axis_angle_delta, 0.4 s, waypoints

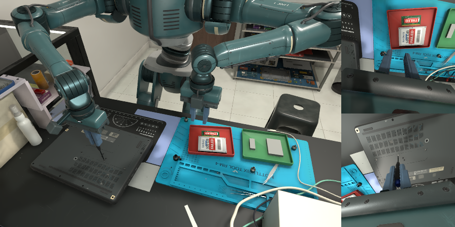R 504 -52 131, -2 0 -100, -2 -100 0, 10. L 329 224 150, -1 0 -100, 4 100 0, 28. Base. Camera 824 327 625, -69 -28 -67, -35 94 -3

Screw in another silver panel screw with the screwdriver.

right position: 0.0 0.0 0.0; rotation: 0.02 -0.01 1.00 55.6; gripper: 0.0
left position: 0.0 0.0 0.0
base: 0.0 0.0 0.0
